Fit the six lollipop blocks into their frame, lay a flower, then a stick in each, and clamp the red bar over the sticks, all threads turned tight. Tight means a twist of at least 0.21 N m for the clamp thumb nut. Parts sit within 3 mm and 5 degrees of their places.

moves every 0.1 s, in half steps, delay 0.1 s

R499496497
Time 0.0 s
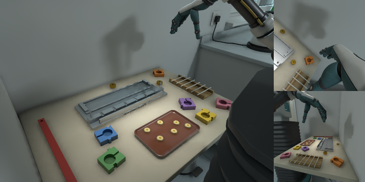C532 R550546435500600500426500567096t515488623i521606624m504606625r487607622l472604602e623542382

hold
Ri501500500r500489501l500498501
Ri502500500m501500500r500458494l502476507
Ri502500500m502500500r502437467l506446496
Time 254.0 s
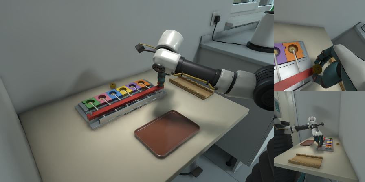C532 R528592416500600499539501592023t514525624i524564625m506564625r490542559l479541553e586556350

R502496499502598499500
R501496497502576499500t503506500
R501496497500544500500t502505499
R502496499500518500500r500499501l500500501
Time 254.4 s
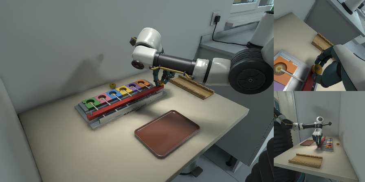C532 R528592416500600501581500559024t515526624i524564625m506565625r490542559l479541554e573547354

Rt501504499
hold
Rt501503500
R502496499500496500500t500501500i500499500m500499500
R501496497500490500500t500499500i500501500m500501500
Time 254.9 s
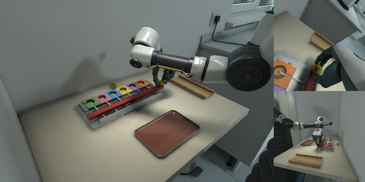C532 R528592416500600500582500558024t515525625i524564625m506564625r490541560l478541555e573547354

R501498497500468500500t500497500i500503500m500504500
R501498497500442500500i500503500m500503500
R501498497500412500500t500499500m500502500
R501496497500390500500t500501500i500503500m500503500r500500502l500500501
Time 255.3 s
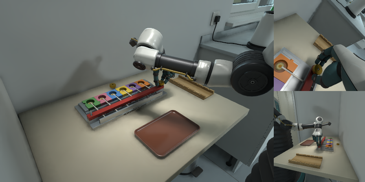C532 R528593416500600500562500578030t515522625i524567625m506567625r490541560l478541555e581553350

R503496498500380500500r500500503l500500502
R502496499501380502500r500501503
R501496497501378502500t500501500r500500502l500500502
R501496497500378500500i500501500r500500502
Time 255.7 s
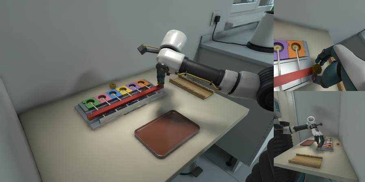C532 R528593416500600500483500598031t515523625i524569625m506570625r490542563l478541556e602561351

R501496497500382500500l500500501
R499496498498386501500r500500502l500500501
R499498498498392501500r500499501
R499496498498396501500r500499501l501499502
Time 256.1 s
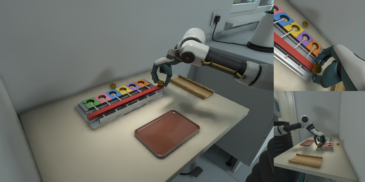C532 R528592416501600501416501554031t515524625i524570625m506570625r490541565l478541558e618556367

R501496497498398501500
R499496498498400501500l501499501
R502496499497402499500
R499496498497402499500
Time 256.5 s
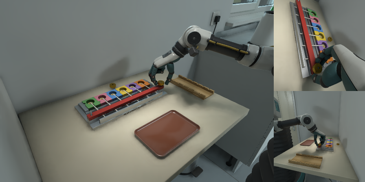C532 R528593416501600501401501486031t515524625i524570625m506570625r490540566l479539560e617548380

R499494498497400499500
R499494498497396499500
R502496499500396500500
R501496497500400500500
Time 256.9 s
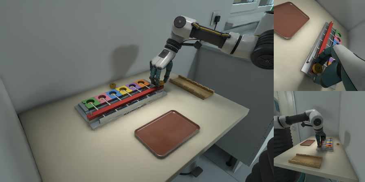C532 R528593416500600501435501424031t515524625i524570625m506570625r490540566l479539560e597541383

R501494494499412498500
R501492494499430498500
R504494495499460498500
hold
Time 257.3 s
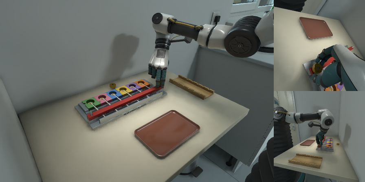C532 R528593416499600500486500401031t515524625i524570625m506570625r490540566l479539560e578531382

hold
hold
hold
hold
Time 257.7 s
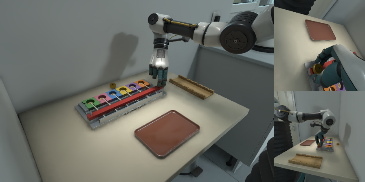C532 R528593416500600500488500401031t515524625i524570625m506570625r490540566l479539560e578531382

hold
hold
R501496494500504500500t500503500i500499500m500497500
R503496493500510500500t500506500i500496500m500495500
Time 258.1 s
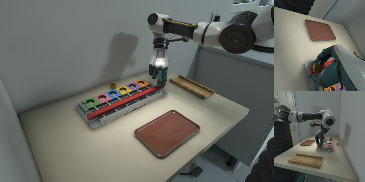C532 R528593416500600500488500401031t515524625i524570625m506570625r490540566l479539560e578531382

R502496496502526499500m500495500
R502496496503548501500t500500499i500496501m500495500
R502498496501574502500i500496500m500499499
R504498495498594501500t501504499i499500500m500499499
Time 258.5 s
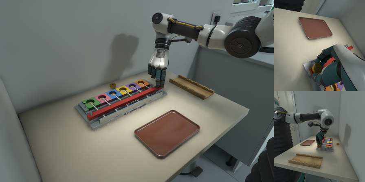C532 R528593416501600501464501407025t514525625i524566626m506565626r490540566l479539560e591539383

R502496496498604501500t501510499i499499499m500498499r500500498l500500499
R501494497501606502500r500500497l500500497
R501496497501604502500t501507499m500496499
R498496497499602503500m500495498r500500497l500500497
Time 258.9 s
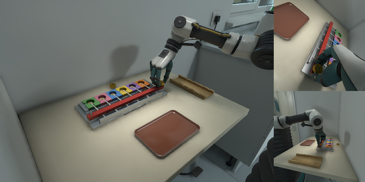C532 R528593415501600501411501454024t514528625i523566625m506567626r490540564l479539558e614546381

R498496497499602503500m500494498r500500497
R499496498501602502500l500501498
R499496498503602501500
R499496498503604501500r499501499l500501498
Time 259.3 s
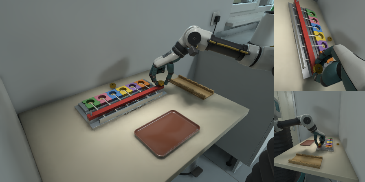C532 R528593415500600499403500523024t514527625i523566625m506567626r490540561l478540555e620554370

R499496498502608499500
R500496500502614499500
R502496499502620499500
R502498499502622499500
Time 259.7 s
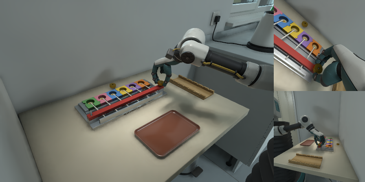C532 R528593415499600499447500585024t514528625i523566625m506566626r490541560l478541553e607561354

R501498497501624497500
R501496497501624497500
R501496497501624497500
R501496497501618497500
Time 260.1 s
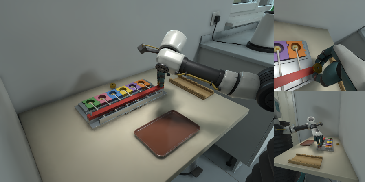C532 R528593415499600499530501595024t515528625i523567625m506566625r490541560l478541553e585556349

R501496497501600497500
R502494499501572497500
R503494498502538499500
hold
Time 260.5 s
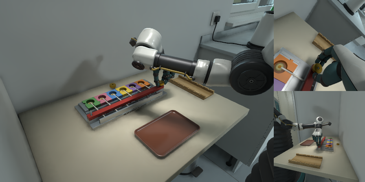C532 R528593416500600500581500559024t514527625i523566625m506565625r490541560l478541553e573547354

R502494496500502500500
hold
R502496499m500498499r500501499
R502496499500498500500t500504499i500498500
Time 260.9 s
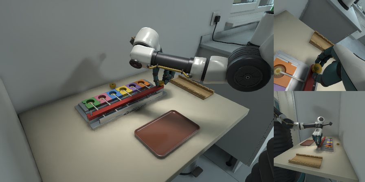C532 R528593415500600500582500557024t515527625i523566625m506565625r490541560l478541553e573547354

R501496497500496500500t500501500i500499500m500499500r500499500
R501496497500486500500t500499500i500502500m500502500r500499501
R501496497500462500500t500497500i500504500m500504500
R501498497501436502500t500497500
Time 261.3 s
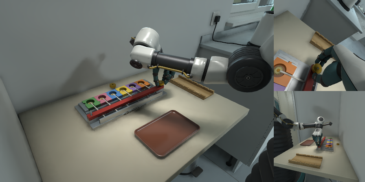C532 R528593416501600500578500563026t515526625i524568625m506566625r490541560l478541553e575549352

R501498497500408500500i500501500
R502496499500388500500m500501500r500500502l500500502
R502496499500378500500m500501500
R501498497501378502500r500500502
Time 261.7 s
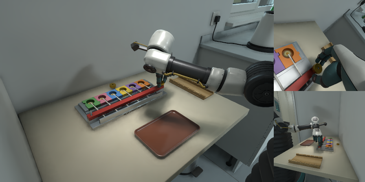C532 R528593416501600500521500598031t515523625i524570625m506569625r490541561l478541554e593559349

R501496497501378502500t500501500r500500502l500500502
R501496497500378500500r500500502
R501496497500382500500r500500502
R499496498498386501500r500500502l500500502
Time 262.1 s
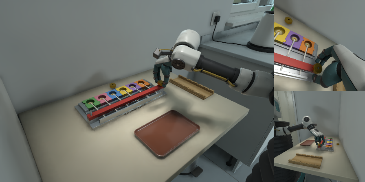C532 R528593415501600501439500579031t515524625i524569625m506570625r490541563l478541557e613560358

R499496498498392501500r500500502
R501496497498396501500
R501498497498400501500r500500501l501499501
R499496498497402499500
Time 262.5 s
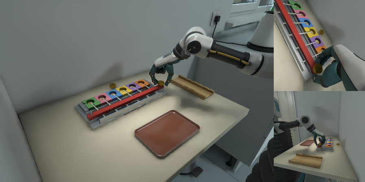C532 R528593415501600501401501516031t515524625i524569625m506570625r490541565l478540558e621551375

R500496500497400499500
R499494498497400499500l501499501
R500494500497398499500
R501496497497398499500
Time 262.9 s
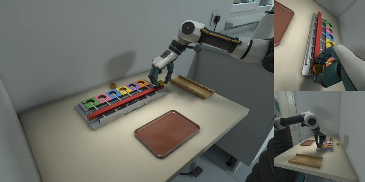C532 R528593415501600501414501448031t515524625i524569625m506570625r490540566l479539559e608544383

R501496497498394501500
R501496497500400500500
R499494496499414498500
R501494494499436498500
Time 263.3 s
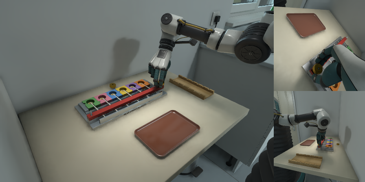C532 R528593416499600501469500405031t515524625i524569625m506570625r490540566l479539560e583535382

R504492495499466498500
hold
hold
R502496496
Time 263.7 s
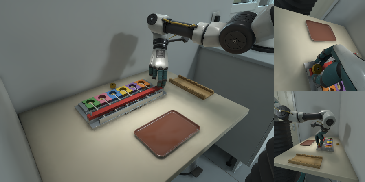C532 R528593415500600500490500400031t515524625i524569625m506570625r490540566l479539560e577531382

R501496494502502499500t500507500i500495500m500495500
R499496496502504499500
R502496496500516500500t500502499i500495500m500495500
R502498496500536500500i500494500m500495500
